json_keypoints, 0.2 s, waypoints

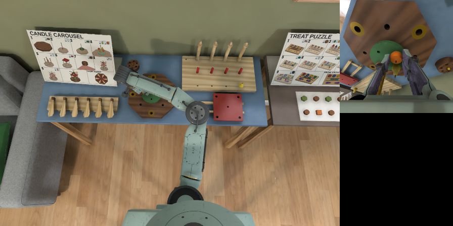R 781 206 83, 15 -26 -95, 69 71 -9, 30. Base. Camera 251 56 1236, 33 1 -94, 2 -100 0
{"arm": {"points": [762.7, 237.4, 197.1, 763.4, 188.3, 84.8, 798.2, 224.1, 80.5]}, "base": [0.0, 0.0, 0.000]}

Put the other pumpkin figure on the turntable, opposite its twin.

{"arm": {"points": [763.2, 237.4, 194.5, 766.7, 191.2, 81.8, 795.9, 221.3, 78.2]}}
